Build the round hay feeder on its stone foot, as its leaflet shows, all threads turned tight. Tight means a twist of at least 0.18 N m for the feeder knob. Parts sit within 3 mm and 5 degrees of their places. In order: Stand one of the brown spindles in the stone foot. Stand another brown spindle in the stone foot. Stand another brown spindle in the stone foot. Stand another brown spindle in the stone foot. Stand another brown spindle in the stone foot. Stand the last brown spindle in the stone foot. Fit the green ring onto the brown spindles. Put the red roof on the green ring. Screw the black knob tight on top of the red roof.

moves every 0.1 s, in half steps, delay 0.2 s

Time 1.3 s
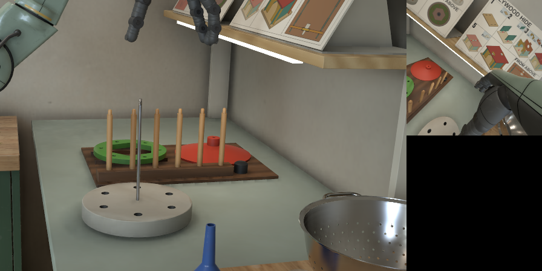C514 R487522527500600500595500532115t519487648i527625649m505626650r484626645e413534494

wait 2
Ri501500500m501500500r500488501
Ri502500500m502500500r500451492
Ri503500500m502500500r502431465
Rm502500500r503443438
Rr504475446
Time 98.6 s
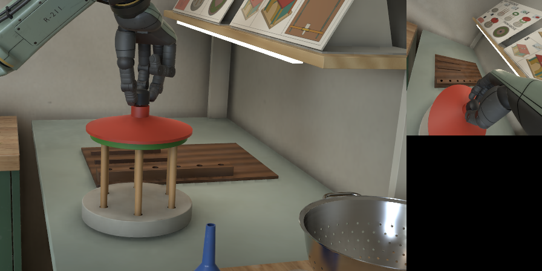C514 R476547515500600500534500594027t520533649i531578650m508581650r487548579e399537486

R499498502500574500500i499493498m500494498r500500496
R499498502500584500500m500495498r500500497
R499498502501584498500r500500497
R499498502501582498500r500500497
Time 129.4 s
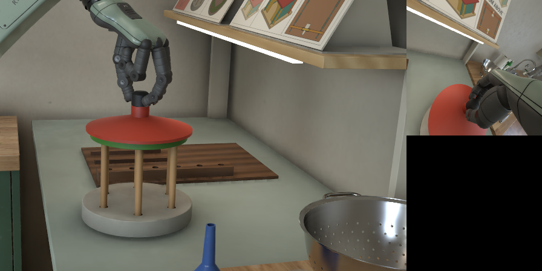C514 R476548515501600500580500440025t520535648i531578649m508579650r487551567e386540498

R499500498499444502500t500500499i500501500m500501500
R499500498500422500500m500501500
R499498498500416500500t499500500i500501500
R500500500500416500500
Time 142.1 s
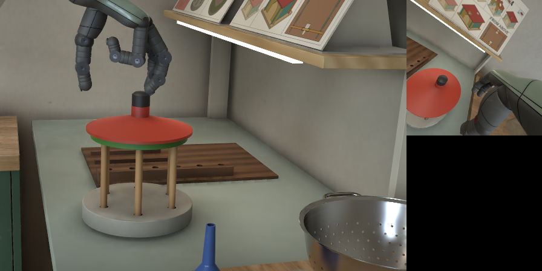C514 R470537485500600500600500509079t519507649i531605650m508605650r487549580e381542484

hold
hold
hold
hold
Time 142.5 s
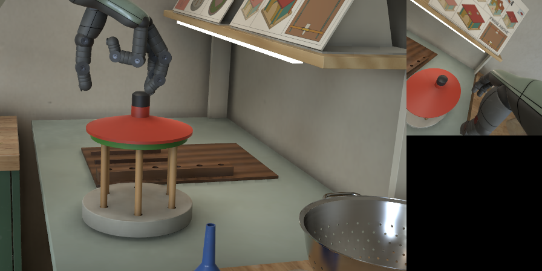C514 R470537486500600500600500509079t519507649i531605650m508605650r487549580e381542484

hold
hold
hold
hold
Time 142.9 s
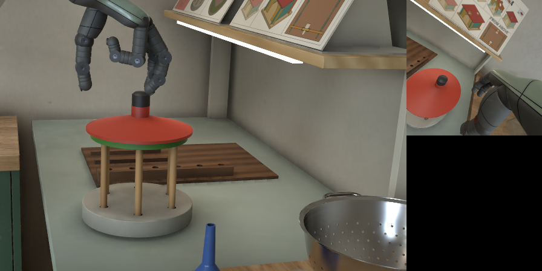C514 R470537486500600500600500509079t519507649i531605650m508605650r487549580e381542484

done
